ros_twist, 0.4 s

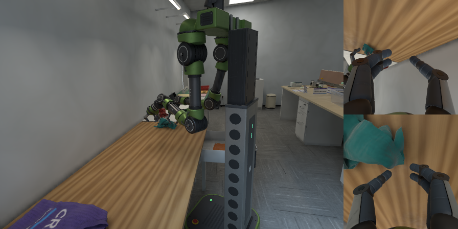R 591 -258 847, 1 0 -100, -96 -29 -1, 39, tips 0 -29 145, 12 27 147, -12 27 147. L 537 89 982, 50 -36 -79, 61 79 3, 39, tips 0 28 145, 12 -27 146, -12 -27 146. Base. Camera -444 1118 1411, 58 -77 -27, -80 -59 -6

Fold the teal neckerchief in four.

right_twist: {linear: {x: -0.003, y: -0.020, z: 0.018}, angular: {x: 0.00, y: 0.00, z: 0.33}}
right_gripper: {position: 0.039}
right_thumb: {thumb_x: 0.000, thumb_y: 0.000, thumb_z: 0.000}
right_index: {index_x: 0.000, index_y: 0.000, index_z: 0.000}
right_middle: {middle_x: 0.000, middle_y: 0.000, middle_z: 0.000}
left_twist: {linear: {x: 0.000, y: 0.000, z: 0.000}, angular: {x: 0.00, y: 0.00, z: 0.00}}
left_gripper: {position: 0.039}
left_thumb: {thumb_x: 0.000, thumb_y: 0.000, thumb_z: 0.000}
left_index: {index_x: 0.000, index_y: 0.000, index_z: 0.000}
left_middle: {middle_x: 0.000, middle_y: 0.000, middle_z: 0.000}
cmd_vel: {linear: {x: 0.000, y: 0.000}, angular: {z: 0.000}}
